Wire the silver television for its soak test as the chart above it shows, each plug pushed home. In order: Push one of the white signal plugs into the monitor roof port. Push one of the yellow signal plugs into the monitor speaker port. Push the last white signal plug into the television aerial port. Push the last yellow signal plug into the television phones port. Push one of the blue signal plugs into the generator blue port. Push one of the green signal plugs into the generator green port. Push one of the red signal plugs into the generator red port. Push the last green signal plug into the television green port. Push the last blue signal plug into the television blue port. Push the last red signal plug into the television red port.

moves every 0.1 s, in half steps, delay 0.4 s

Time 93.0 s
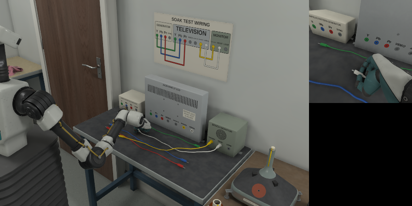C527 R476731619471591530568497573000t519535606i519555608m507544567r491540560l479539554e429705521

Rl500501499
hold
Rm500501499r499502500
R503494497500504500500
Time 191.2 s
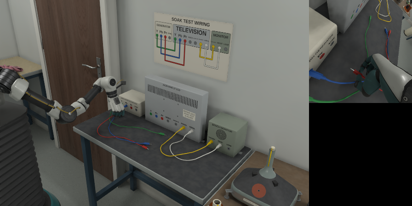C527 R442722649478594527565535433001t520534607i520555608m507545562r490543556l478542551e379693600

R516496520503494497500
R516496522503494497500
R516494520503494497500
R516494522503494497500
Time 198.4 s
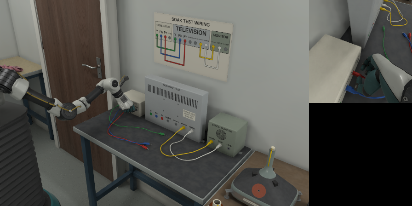C527 R459720667503585553573534441010t517529606i518565608m506544573r490541564l479539559e377692606

R475486494484472490500r500499501
R479492503482468490500
R481496504482468488500
R481494504480466487500
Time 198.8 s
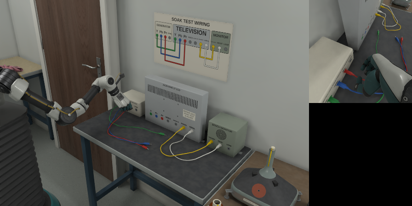C527 R453713659502587549579528446010t517529606i518565608m506543574r490541565l478539559e379694595

R481494504480466487500
R480492506480468487500
R480496506480468487500
R480494506482468488500
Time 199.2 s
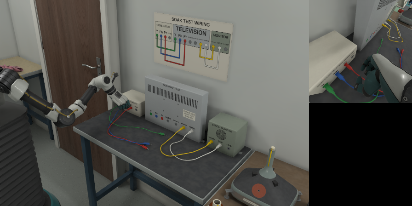C527 R449713660500592538590517460010t517529606i518565608m506543574r490540566l478539559e377695595

R481494504482468488500
R479494503480466487500
R478494505480466487500
R480494506480468487500
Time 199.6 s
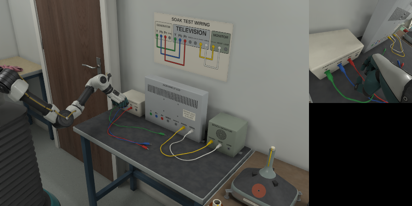C527 R446712660501597524598504481010t517529606i518565608m506543574r490540566l478539559e375698596

R481494504480468487500
R481494504480466487500
R481494504482468488500
R481494504482468488500
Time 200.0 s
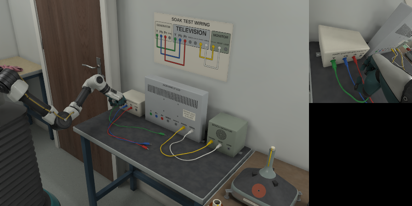C527 R442712661506599510599493508010t517529606i518565608m506543574r490540566l478539559e371701596

R478496505480468489500
R478494505480466489500
R480494506482468488500
R481494504482468488500
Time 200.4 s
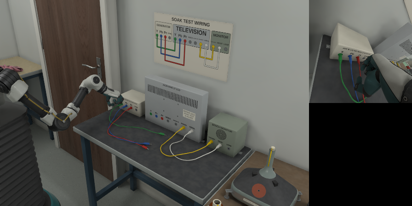C527 R439711661513599499595488530010t517529606i518565608m506543574r490540566l478539559e369702595

R480496506480468487500
R478494505480466487500
R478494505482466488500
R481494504482468488500
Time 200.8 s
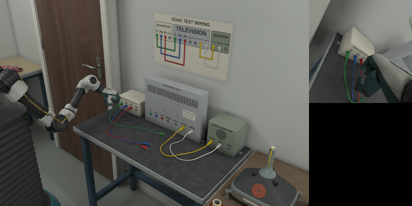C527 R436711662523597490584486553010t517529606i518565608m506543574r490540566l478539559e366704595

R481496504480468487500
R480494506480468489500
R480494506482470490500
R485494505486476491500
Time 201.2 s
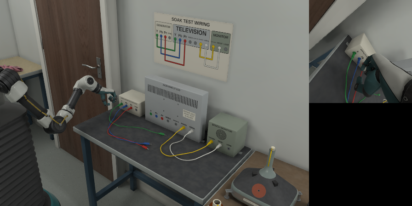C527 R432710663536592483565489576010t517529606i518565608m506543574r490540566l478539559e363707594

R487496501491484494500
R492496500497492497500
hold
hold
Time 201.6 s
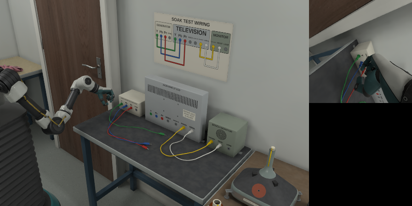C527 R429710664547586480547495588010t517529606i518565608m506543574r490540566l478539559e361708595

hold
B499497500
B498492500
B497487500
B495481500
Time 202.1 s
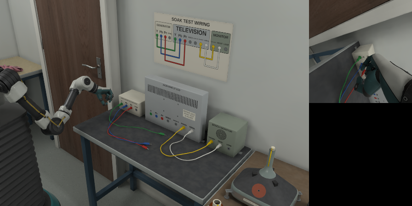C527 R428710665549585480543496590010t517529606i518565608m506543574r490540566l478539559e360708594

B493476500
B492471500
B491466500
B490462500
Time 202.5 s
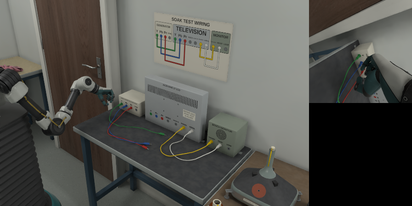C527 R431710662549585480543496590010t517529606i518565608m506543574r490540566l478539559e363708592

B489458499
B489456499
B488454500
B487452500
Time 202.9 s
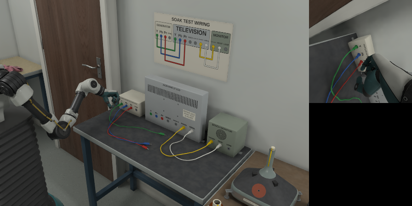C527 R441710654549585480543496590010t517529606i518565608m506543574r490540566l478539559e372708584

B487450500
B487449500
B486449500
B487451499
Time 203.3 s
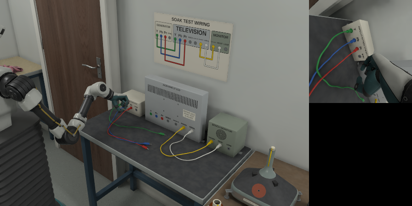C527 R458710639549585480544496590010t517529606i518565608m506543574r490540566l478539559e390708569

B487452499
B488454500
R498496500 B488457500
B490460500
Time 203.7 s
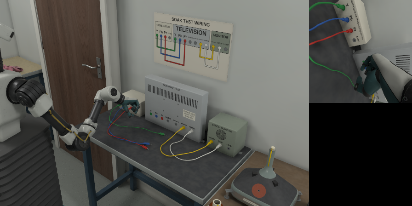C527 R474710626549585480544496590010t517529606i518565608m506543574r490540566l478539559e403708558

B490463500
B491467500
B492471500
B494476500
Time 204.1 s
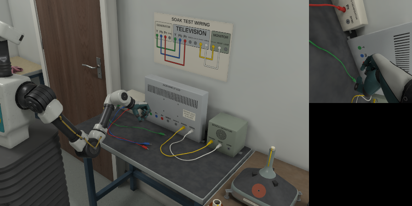C527 R490710612549585480544496590010t517529606i518565608m506543574r490540566l478539559e422708542

B496482500
B497488500
B498493500
hold
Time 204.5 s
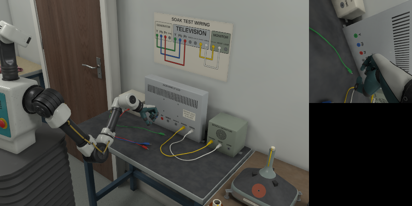C527 R500710603549585480544496590010t517529606i518565608m506543574r490540566l478539559e431708534

hold
hold
hold
hold
